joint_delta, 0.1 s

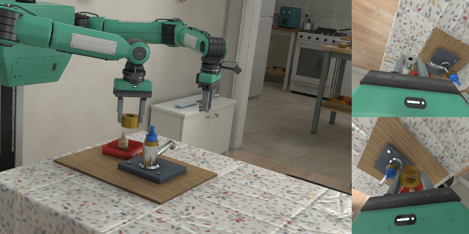R joints 101 19 -104 79 -78 82 -86, 667 -61 190, -1 0 -100, -60 -80 0, 54. L joints 95 32 -95 67 95 -90 -129, 738 255 201, 0 0 -100, 29 -96 -1, 33. Torso joints 567. Base. Camera 1608 -1142 595, -56 79 -26, 79 60 10

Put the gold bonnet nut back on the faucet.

R497442518416506523384490 L500500500500500500500467 B500500500
